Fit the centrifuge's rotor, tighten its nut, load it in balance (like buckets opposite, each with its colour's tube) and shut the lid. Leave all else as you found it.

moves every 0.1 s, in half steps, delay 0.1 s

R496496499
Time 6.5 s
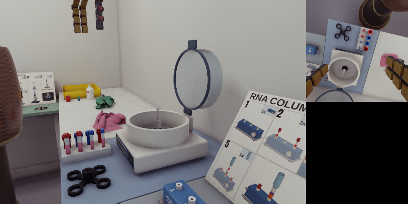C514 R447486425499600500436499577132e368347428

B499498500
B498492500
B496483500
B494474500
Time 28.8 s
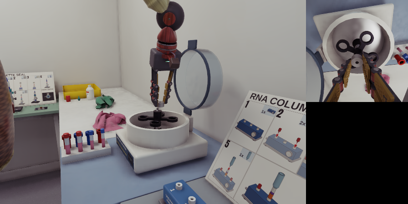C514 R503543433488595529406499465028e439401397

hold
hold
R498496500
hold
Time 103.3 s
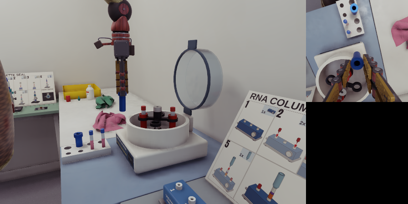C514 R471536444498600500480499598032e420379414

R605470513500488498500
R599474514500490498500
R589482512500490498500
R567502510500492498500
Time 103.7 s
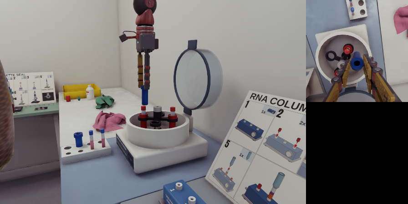C514 R495530447498600500472499596032e431385414

R546522504500494498500
R524534502
R510534502
R500522500
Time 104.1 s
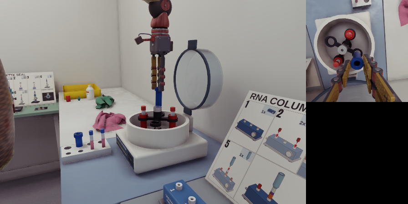C514 R504534448498600500468499595032e435391415

R496506499
hold
hold
hold
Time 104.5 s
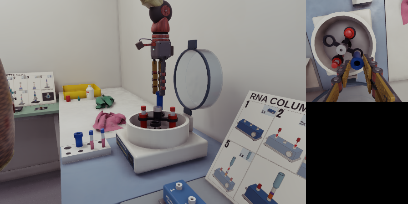C514 R504537448499600500468499595032e436393416

hold
hold
R496496501
hold
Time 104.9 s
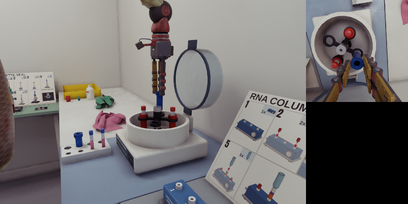C514 R504538449499600500468499595032e436393416

hold
hold
R498506500
R500516500
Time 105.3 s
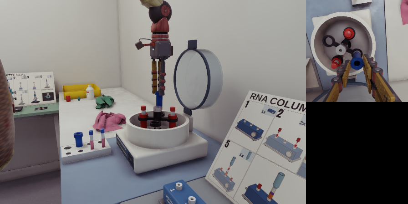C514 R504538449499600500468499595032e436393416

R498524500
R498524500
R496530499
R496540499
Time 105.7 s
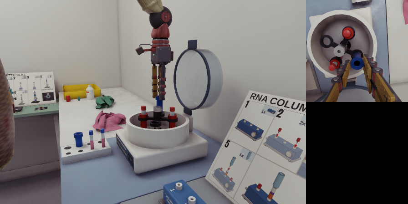C514 R504543449498600500468499595032e438397417

R496548499
R498548500
R498540500
R498528498
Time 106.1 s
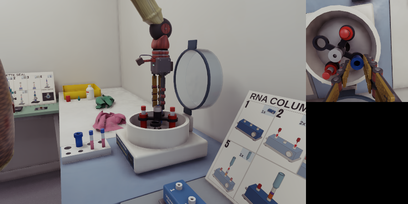C514 R504553449498600500468499595032e441403418

R496512497
hold
R496496499
hold
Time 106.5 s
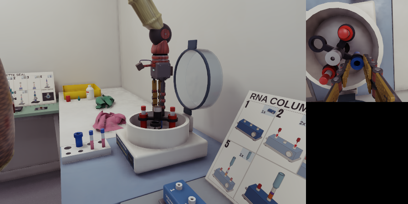C514 R504556449499600500468499595032e442406418

hold
hold
hold
hold
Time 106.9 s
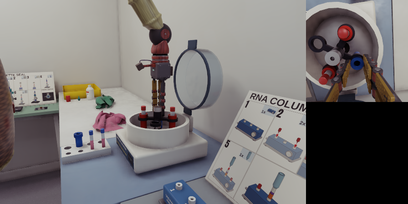C514 R504556449499600500468499595032e442406418

hold
R498496500500500500510
R498496500500500500508
hold
hold
